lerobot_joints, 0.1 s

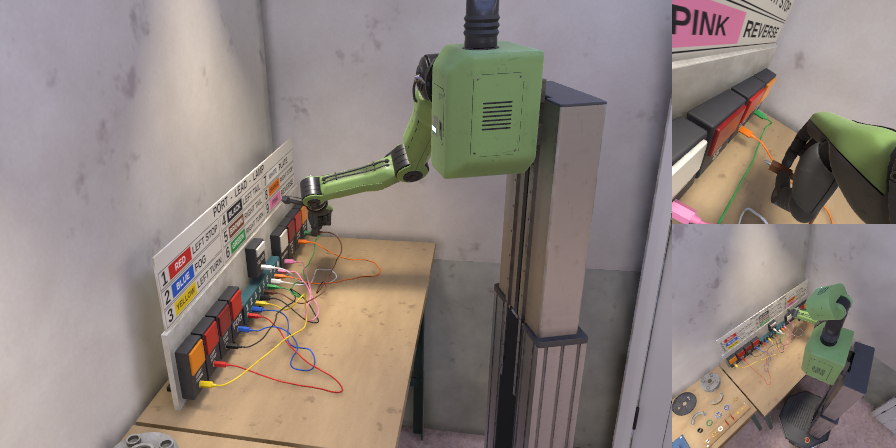R joints -1 40 74 -84 108, 344 -578 122, 3 -9 -100, -34 -94 7, 1, tips 18 35 107, 18 56 109, 7 45 63, -10 43 56. Torso joints 929. Base. Camera 453 1154 877, -9 -92 -39, -99 11 -4
{"j1.pos": -0.8, "j2.pos": 40.2, "j3.pos": 74.0, "j4.pos": -83.7, "j5.pos": 107.8, "grip.pos": 1, "thumb_x.pos": 18.3, "thumb_y.pos": 34.6, "thumb_z.pos": 106.8, "index_x.pos": 18.4, "index_y.pos": 56.2, "index_z.pos": 108.8, "middle_x.pos": 6.6, "middle_y.pos": 44.5, "middle_z.pos": 63.1, "ring_x.pos": -10.0, "ring_y.pos": 43.4, "ring_z.pos": 55.9, "t1.pos": 929.3, "forward.pos": 0.0, "left.pos": 0.0, "turn_left.pos": 0.0}

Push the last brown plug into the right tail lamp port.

{"j1.pos": 3.4, "j2.pos": 39.8, "j3.pos": 65.3, "j4.pos": -73.8, "j5.pos": 110.1, "grip.pos": 0, "thumb_x.pos": 21.2, "thumb_y.pos": 57.2, "thumb_z.pos": 91.6, "index_x.pos": 23.6, "index_y.pos": 36.1, "index_z.pos": 93.7, "middle_x.pos": 6.5, "middle_y.pos": 44.6, "middle_z.pos": 63.5, "ring_x.pos": -9.9, "ring_y.pos": 43.5, "ring_z.pos": 55.8, "t1.pos": 929.3, "forward.pos": 0.0, "left.pos": 0.0, "turn_left.pos": 0.0}
